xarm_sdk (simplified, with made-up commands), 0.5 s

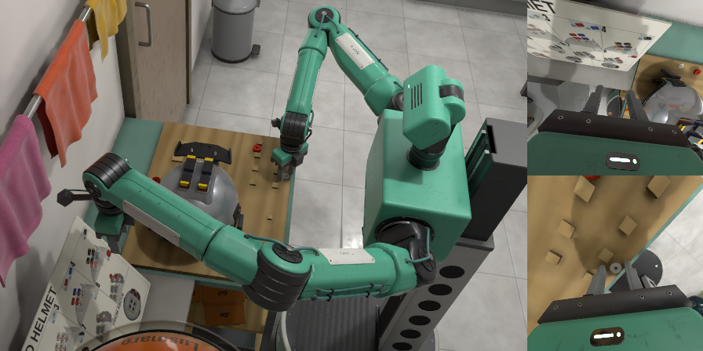R 365 -203 33, -1 0 -100, -65 -76 0, 35. L 705 316 312, 0 0 -100, 4 -100 0, 45. Base. Camera 388 966 1350, 3 -66 -75, -98 -15 10
right.set_servo_cartesian([365.2, -202.8, 32.6, 179.8, 0.6, -40.8])
right.set_gripper_position(269)
left.set_servo_cartesian([704.7, 316.0, 312.1, 179.9, 0.3, 2.4])
left.set_gripper_position(349)
base.move(0.0, 0.0, 0.0)

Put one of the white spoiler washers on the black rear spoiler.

right.set_servo_cartesian([364.3, -203.1, 30.6, 179.8, 0.6, -40.8])
right.set_gripper_position(192)
left.set_servo_cartesian([704.4, 315.9, 312.5, 179.9, 0.3, 2.4])
base.move(0.0, -0.1, 0.0)
